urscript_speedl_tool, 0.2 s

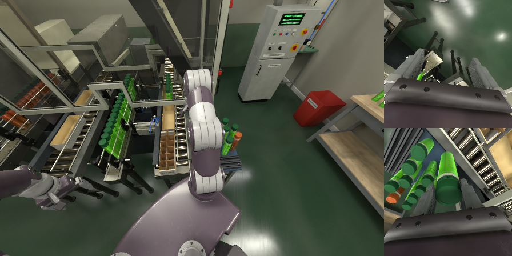R 3 640 596, 5 99 11, -88 0 47, 51. L -483 598 105, 0 100 0, -71 0 -71, 94. Base. Head -45 52. Camera 1039, 0 79 61, 100 0 0

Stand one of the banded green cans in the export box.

speedl(in_tool([0.153, 0.164, -0.026, -0.02, -0.01, -0.29]), a=5) # right
rq_move(145) # right
speedl(in_tool([-0.002, 0.002, 0.001, 0.00, 0.00, 0.00]), a=5) # left
rq_move(0) # left
set_base([0.000, 0.000, 0.00])
set_head([0.00, 0.00])
